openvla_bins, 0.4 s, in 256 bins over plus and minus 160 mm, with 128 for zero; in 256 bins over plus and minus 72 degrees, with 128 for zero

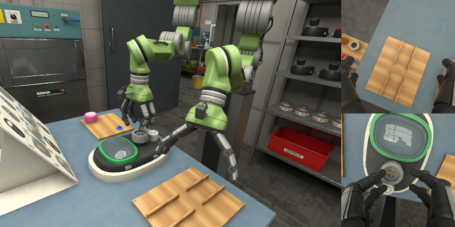R -119 36 702, -10 93 36, -84 -27 47, 47, tips 18 -31 147, 18 32 146, -18 32 146, -18 -32 147. L 55 124 459, -27 96 -2, -88 -24 41, 126, tips 18 90 136, 18 -90 137, -18 -90 136, -18 90 137. Base. Camera 435, 6 -92 -39

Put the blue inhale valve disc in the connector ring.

89 103 173 114 127 138 46 128 132 128 128 125 128 128 126 128 128 131 128 128 128 128 128 128 128 255 128 128 128 128 128 128 128 128 128 128 128 128 128 128 128
